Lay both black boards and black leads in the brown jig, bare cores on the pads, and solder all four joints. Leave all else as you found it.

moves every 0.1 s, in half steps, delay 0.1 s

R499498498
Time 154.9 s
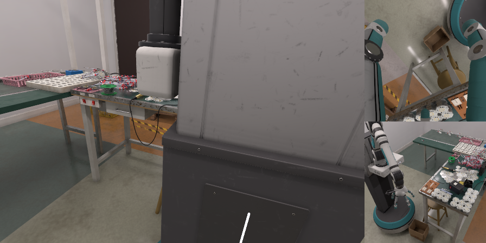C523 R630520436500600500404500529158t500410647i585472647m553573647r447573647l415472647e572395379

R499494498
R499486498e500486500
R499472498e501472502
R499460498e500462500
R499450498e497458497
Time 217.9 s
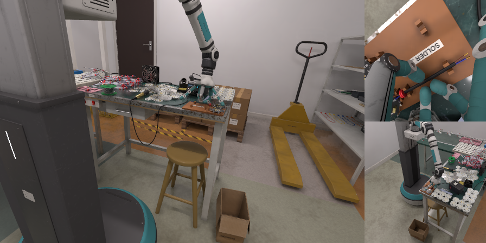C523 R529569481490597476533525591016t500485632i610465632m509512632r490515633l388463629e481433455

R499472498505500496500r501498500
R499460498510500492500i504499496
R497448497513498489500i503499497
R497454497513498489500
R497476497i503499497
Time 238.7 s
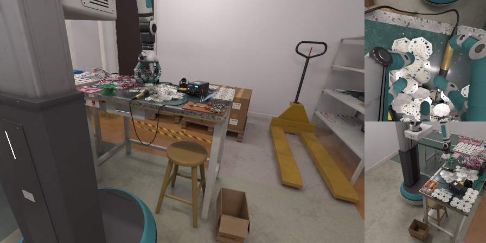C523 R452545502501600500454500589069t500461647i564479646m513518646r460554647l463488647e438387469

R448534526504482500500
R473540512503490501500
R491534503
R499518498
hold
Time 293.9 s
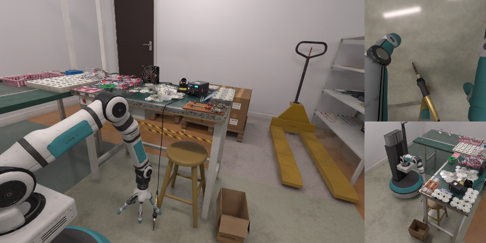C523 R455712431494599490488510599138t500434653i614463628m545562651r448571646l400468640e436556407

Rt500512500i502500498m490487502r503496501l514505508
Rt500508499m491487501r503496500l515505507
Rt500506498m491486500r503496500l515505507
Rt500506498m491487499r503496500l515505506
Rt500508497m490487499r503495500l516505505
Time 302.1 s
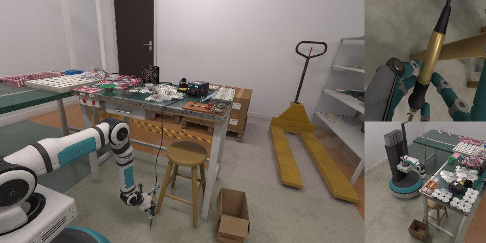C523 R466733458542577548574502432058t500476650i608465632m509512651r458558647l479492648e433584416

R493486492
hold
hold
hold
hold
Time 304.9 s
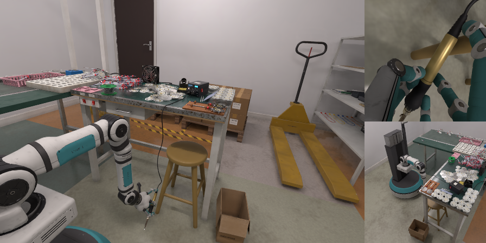C523 R464731456542577548573502432038t500487643i582473646m511516653r472540647l485493645e432581416

Rt500495504i485505503r498498498l498511501
Rt500491504i485505503r494504498l498511500
hold
Rt500501498i485505501r494506502l503501497
Ri485505500r495503502l504498497
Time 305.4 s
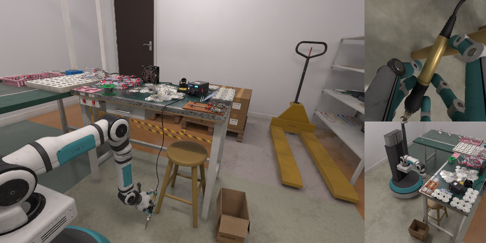C523 R464731456542577548573502432045t500477650i562480651m508515653r471542645l478495649e432581416

Ri485505500r496501502l507497497
Rt500503498i485505499m497493497r497499502l510500495
Rt500505498i485504498r499498502l512503494
Rt500507497i485503498m496493497r500497501l513507493
hold
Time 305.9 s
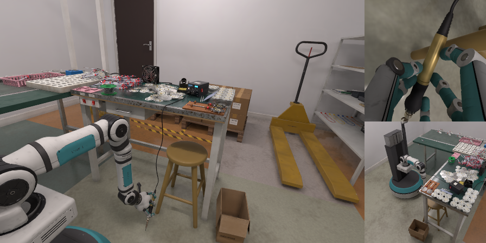C523 R464731456542577548573502432044t500480647i543488650m509513652r467545648l482491647e432581416

hold
Rt500501500i484501496r501498498l500505500
Rt500502499r500499498l500507500
Ri487499497l500509500
Rt500505498i495496499m495493497r499496498l503511499
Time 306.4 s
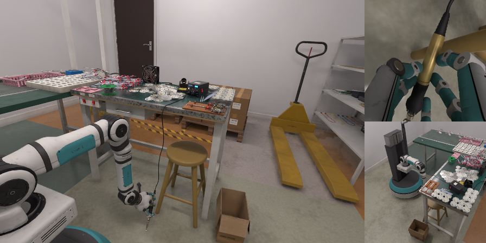C523 R464731456542577548573502432045t500480647i535491649m509513652r468546647l481492648e432581416

Rt500506497i498495500m494493497r500492498l505512497
Rt500507496i499494500r500489498l507513495
hold
hold
Rt500501500r500496501l503501498
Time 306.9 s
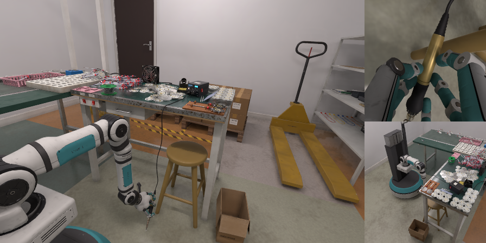C523 R464731456542577548573502432044t500481646i535491649m508513653r469546646l481494648e432581416

Rt500501501r500493502l503501497
Rr499492502l503502497
Rt500504500i497496499r499490502l504505497
Rt500506498i496496499r500490501l506508495
Rt500509496m496494497r501490499l509511494
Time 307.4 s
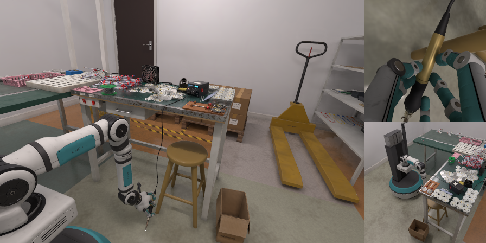C523 R464731456542577548573502432043t500479649i536490649m508512652r467543648l479491648e432581416

hold
hold
hold
Rt500501499r502500498l503503499
Rt500502498r501502498l506506498
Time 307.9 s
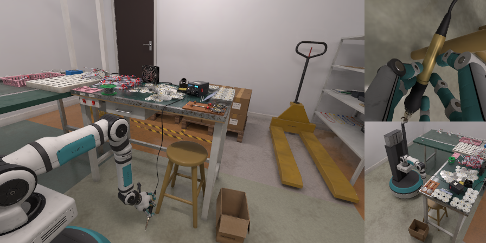C523 R464731456542577548573502432042t500481648i536492649m508513653r468543648l480492647e432581416

Rt500503497r500504498l508508497
Rt500506496i494497499r500501498l509510496
Rt500507496i492499498m495493497r499497498l510511494
Rt500508497i491500497r497492499l511511493
hold
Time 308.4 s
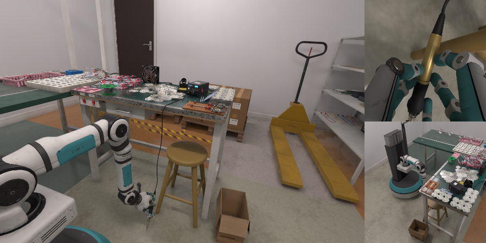C523 R464731456542577548573502432043t500484645i533490648m508513653r470548645l480494648e432581416

hold
Rt500496502r500495502l503500498
Rt500492504r500493503l505501497
Rt500490505r499492503l506501496
Rt500491504i496500499m495493497r500491502l508505495
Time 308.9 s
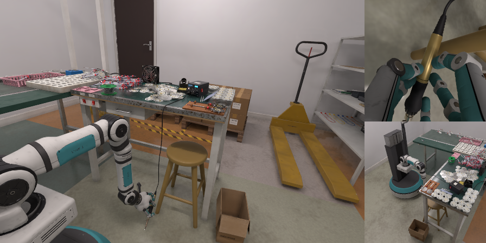C523 R464731456542577548573502432043t500480647i528490646m508512653r468544647l480491648e432581416

Rt500496502i496500499r501492500l510509494
Rt500504498i491500497m496494497r503495498l510513494
hold
Rt500507497i493500497r501505498l500505500
Rr501507497l498506501
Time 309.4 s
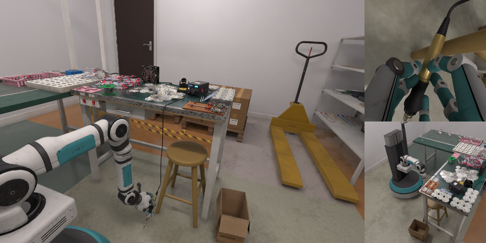C523 R464731456542577548573502432043t500479648i520490644m509514653r469540647l484492646e432581416

Rt500502499r501508497l496508501
Rr499506498l499511499
Rr497502499l504511496
Rr496495501l508510494
hold
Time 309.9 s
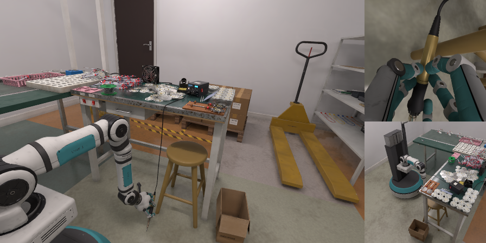C523 R464731456542577548573502432044t500482647i517490642m506513653r469549645l477495649e432581416

hold
hold
hold
hold
hold
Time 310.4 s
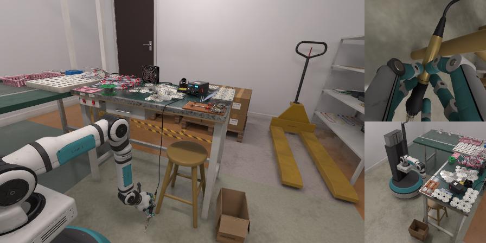C523 R464731456542577548573502432045t500482647i517490642m507514653r467547646l480495647e432581416

hold
R497500503505496502500
R495504508510494505500
R493508509513492506500
R491508510513490506500
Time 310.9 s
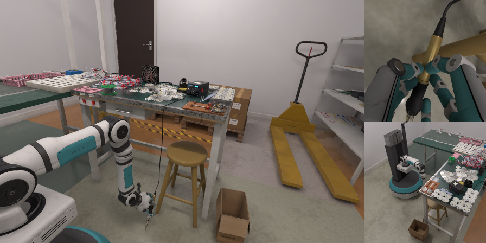C523 R464731458539575553575507435045t500482647i517490642m507514653r467547646l480495647e433582416

R490506508513492506500
R491506510515492505500
R493508509514492503500
R493508509512492504500
R493506509513492506500
